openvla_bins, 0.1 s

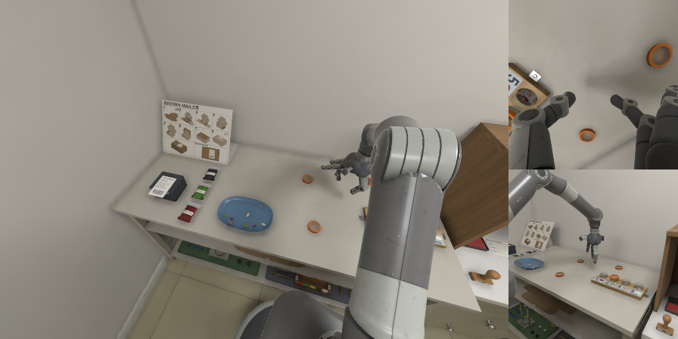R 427 65 866, -1 66 75, -50 -66 57, 63, tips 0 -44 176, 30 123 159, 0 42 178, -30 125 157. Base. Camera 764, 0 -68 -73

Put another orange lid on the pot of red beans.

113 120 135 127 128 127 106 128 128 128 128 128 128 128 128 128 128 128 128 128 128 128
